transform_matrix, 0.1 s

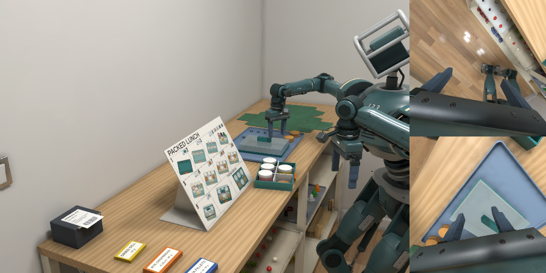R 335 -409 99, 1 -1 -100, 93 37 0, 61. L 337 327 220, 0 -1 -100, 0 -100 1, 110. Base. Camera 841 1389 751, -8 -94 -34, -99 10 -3
right matrix: -0.367 0.930 0.006 0.335 0.930 0.367 -0.014 -0.409 -0.016 0.001 -1.000 0.099; gripper: 0.061
left matrix: 1.000 -0.001 0.001 0.337 -0.001 -1.000 -0.005 0.327 0.001 0.005 -1.000 0.220; gripper: 0.110
base: 0.000 0.000 0.000

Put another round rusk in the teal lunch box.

right matrix: -0.367 0.930 -0.005 0.302 0.930 0.367 -0.018 -0.454 -0.015 -0.012 -1.000 0.099
